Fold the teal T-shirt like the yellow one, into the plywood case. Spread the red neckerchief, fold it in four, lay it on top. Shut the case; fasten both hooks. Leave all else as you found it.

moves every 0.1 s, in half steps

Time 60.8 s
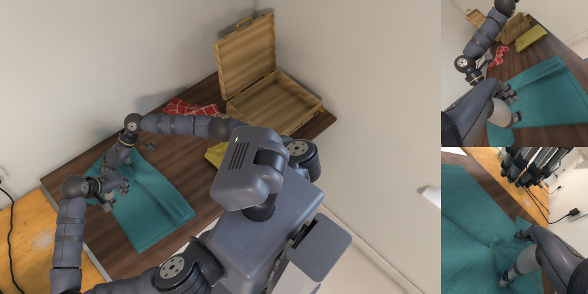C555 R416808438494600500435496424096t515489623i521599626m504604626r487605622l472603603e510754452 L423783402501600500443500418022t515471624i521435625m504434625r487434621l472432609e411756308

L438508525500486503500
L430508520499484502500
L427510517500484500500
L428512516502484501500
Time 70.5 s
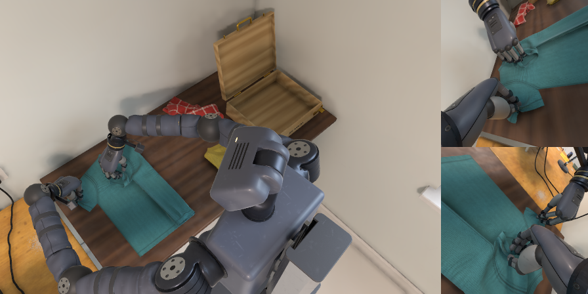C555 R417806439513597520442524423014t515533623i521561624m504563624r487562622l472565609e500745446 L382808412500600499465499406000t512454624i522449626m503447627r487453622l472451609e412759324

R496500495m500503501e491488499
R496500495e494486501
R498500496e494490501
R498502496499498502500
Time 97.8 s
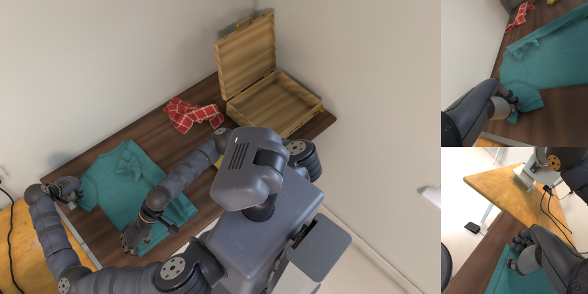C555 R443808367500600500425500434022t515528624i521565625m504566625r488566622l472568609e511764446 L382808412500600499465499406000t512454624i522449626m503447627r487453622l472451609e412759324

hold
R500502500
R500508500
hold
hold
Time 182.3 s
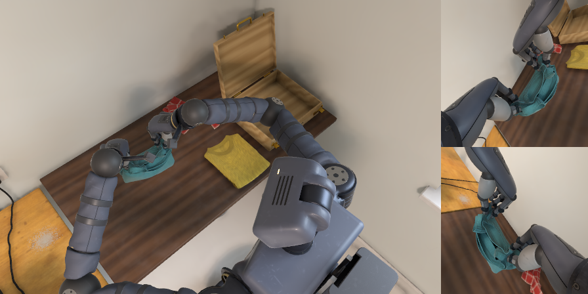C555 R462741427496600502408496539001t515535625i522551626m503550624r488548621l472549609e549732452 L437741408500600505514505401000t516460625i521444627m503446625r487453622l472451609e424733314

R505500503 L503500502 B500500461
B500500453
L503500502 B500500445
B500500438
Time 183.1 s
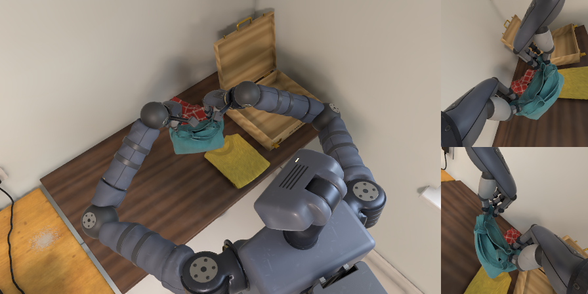C555 R504741454497600503428496569000t516536625i522552626m503550624r488548621l472549609e595732447 L475741445502600505478505403000t517458625i523444627m503448625r487453622l472451609e428733362

B500500422
B500500422
B500500424
B500500429
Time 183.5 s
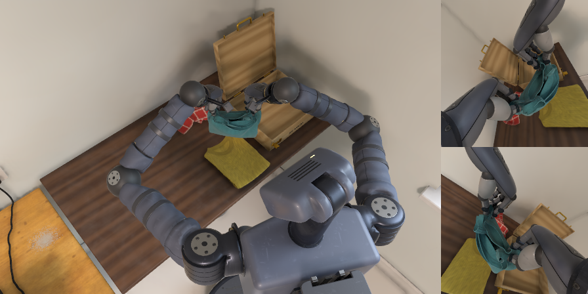C555 R537741463498600504447496584000t516536625i522552626m503550624r488547621l472549609e622732434 L505741461503600504455505411000t517458625i523444627m503448625r487453622l472451609e441733391

B500500434
B500500440
B500500448
R498500499 B500500456
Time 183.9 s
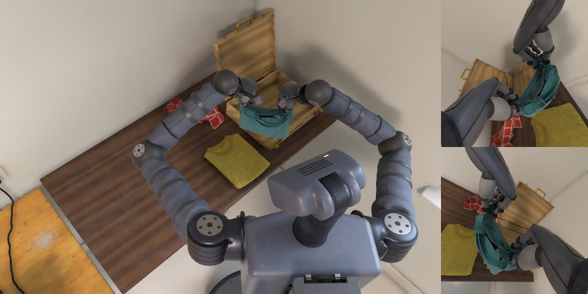C555 R563741464498600504463495593000t516536625i522552626m503550624r488547621l472549609e641732420 L532741468503600504439505421000t517458625i523444627m503448625r487453622l472451609e455733411

B500500465
R497500500 L497500498 B500500475
R496498499 B500500486
R496498499 L496500499 B502500495
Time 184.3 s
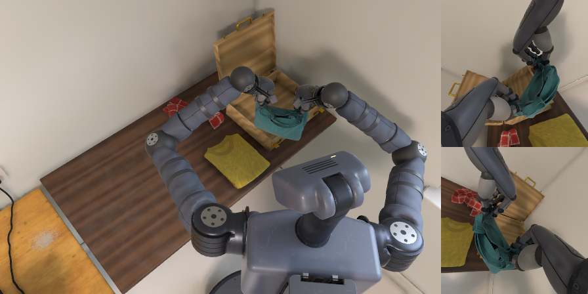C555 R574741463499600504471495596000t516536625i522552626m503550624r488547621l472549609e649732412 L543741469503600504433505426000t517458625i523444627m503448624r487453622l472451609e462733419

B510500500
B523500501
B537500501
B548500501
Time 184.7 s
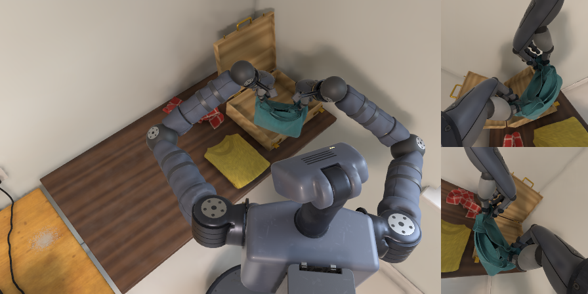C555 R574741471499600505471495596000t516536625i522552626m503550624r488547621l472549609e649732422 L544741478504600504433506426000t517458625i523444627m503448624r487453622l472451609e463733428

B555500501
B558500501
L498498499 B558500500
B553500500
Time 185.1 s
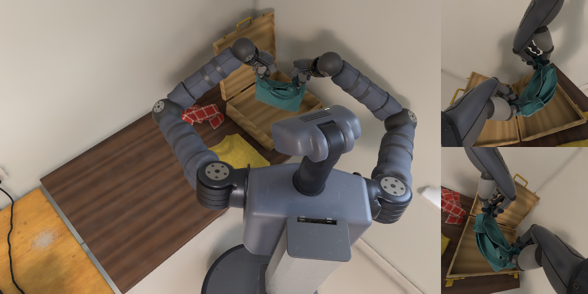C555 R576741497499600504471496596000t516536625i522552626m503550624r488547621l472549609e651732447 L545741504504600503433505426000t517458625i523444627m503448624r487453622l472451609e464733453

B545500500
B534500500
B521500500
hold
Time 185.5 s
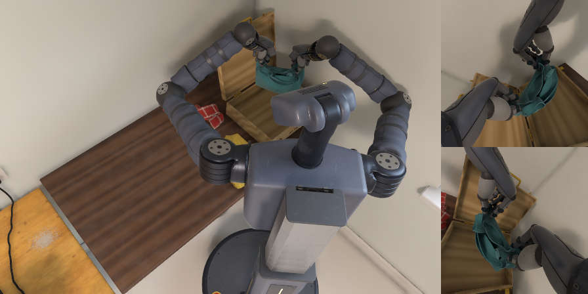C555 R577742514499600504471496596000t516536625i522552626m503550624r488547621l472549609e652732462 L547742520504600503433505426000t517458625i523444627m503448624r487453622l472451609e466733469

hold
hold
hold
hold
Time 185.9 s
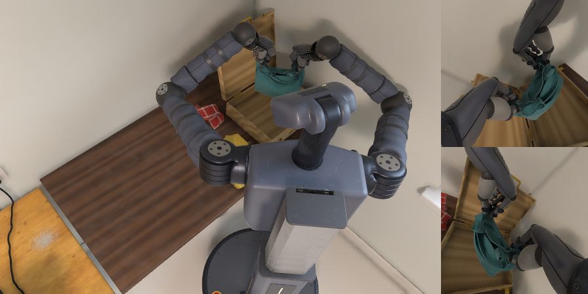C555 R577741512499600505471495595000t516536625i522552626m503550624r488547621l472549609e652732462 L546741519504600504433505426000t517458625i523444627m503448624r487453622l472451609e466733469

hold
hold
R500498497
hold
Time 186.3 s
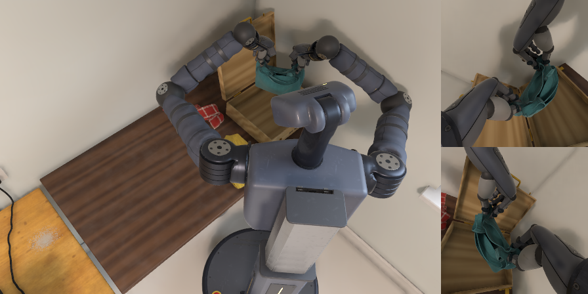C555 R577741512499600504471495596000t516536625i522552626m503550624r488547621l472549609e652732462 L546741519504600504433505426000t517458625i523444627m503448624r487453622l472451609e466733469

hold
hold
hold
hold
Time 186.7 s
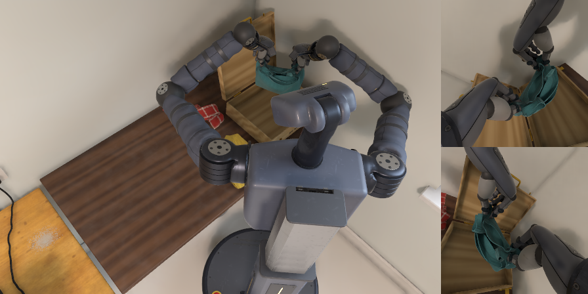C555 R577741513499600504471496596000t516536625i522552626m503550624r488547621l472549609e652732462 L546741519504600503433505426000t517458625i523444627m503448624r487453622l472451609e466733469

hold
hold
hold
hold
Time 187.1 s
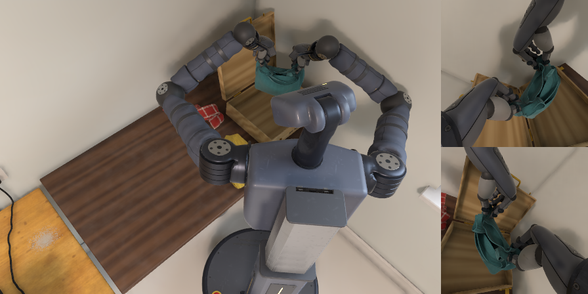C555 R577741513499600504471496596000t516536625i522552626m503550624r488547621l472549609e652732462 L546741519504600504433505426000t517458625i523444627m503448624r487453622l472451609e466733469

hold
hold
hold
hold
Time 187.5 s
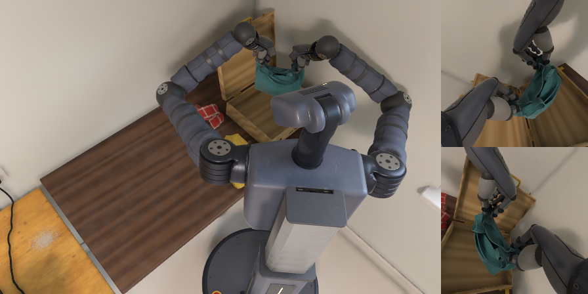C555 R577741513499600504471495596000t516536625i522552626m503550624r488547621l472549609e652732462 L546741519504600504433505426000t517458625i523444627m503448624r487453622l472451609e466733469

hold
hold
hold
hold
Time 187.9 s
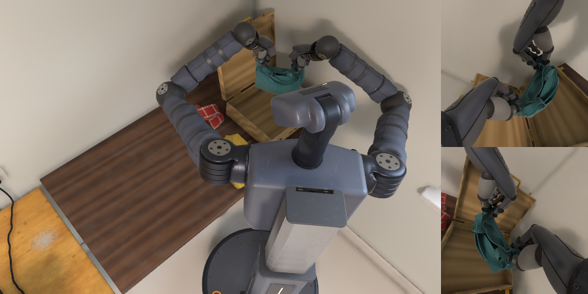C555 R577741513499600504471495596000t516536625i522552626m503550624r488547621l472549609e652732462 L546741519504600504433505426000t517458625i523444627m503448624r487453622l472451609e466733469

hold
hold
hold
hold
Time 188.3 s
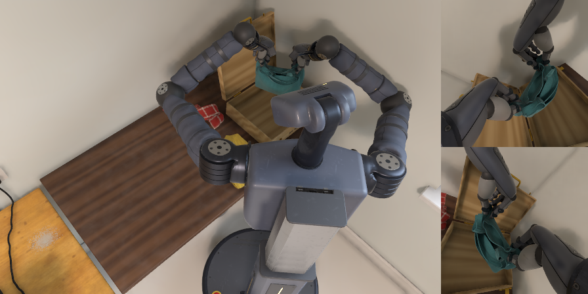C555 R577741513499600504471495596000t516536625i522552626m503550624r488547621l472549609e652732462 L546741519504600504433505426000t517458625i523444627m503448624r487453622l472451609e466733469

hold
hold
hold
hold
